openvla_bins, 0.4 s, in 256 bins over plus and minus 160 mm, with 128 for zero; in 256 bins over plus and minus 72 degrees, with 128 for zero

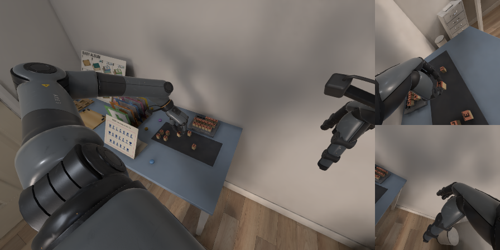R 294 38 299, 0 70 72, 65 -54 53, 96, tips 17 -13 122, 29 106 123, 6 107 125, -18 107 121. L -41 33 726, 0 70 72, -94 -25 24, 1, tips 15 -35 123, 25 -60 124, 6 -44 67, -13 -40 59. Camera 623, 0 -70 -72

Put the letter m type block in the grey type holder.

128 128 128 128 128 128 255 128 128 128 128 128 128 128 128 128 128 128 128 156 99 156 128 88 88 0 128 129 129 128 127 129 128 127 126 128 127 127
